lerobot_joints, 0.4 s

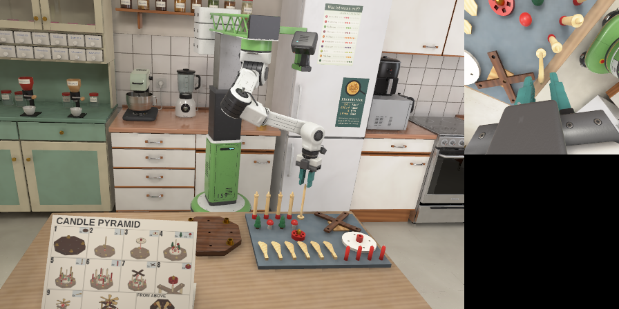R joints 36 83 -120 128 65 -72 155, 700 130 190, 0 0 -100, -84 -54 0, 28. Torso joints 596. Base. Camera 1909 -623 834, -88 30 -36, 30 95 6
{"j1.pos": 36.0, "j2.pos": 82.5, "j3.pos": -119.6, "j4.pos": 128.1, "j5.pos": 64.7, "j6.pos": -72.3, "j7.pos": 155.1, "grip.pos": 29, "t1.pos": 595.8, "forward.pos": 0.0, "left.pos": 0.0, "turn_left.pos": 0.0}

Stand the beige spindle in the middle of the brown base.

{"j1.pos": 35.2, "j2.pos": 80.0, "j3.pos": -122.7, "j4.pos": 124.8, "j5.pos": 61.7, "j6.pos": -70.3, "j7.pos": 154.6, "grip.pos": 29, "t1.pos": 596.7, "forward.pos": -0.1, "left.pos": 0.0, "turn_left.pos": 0.0}
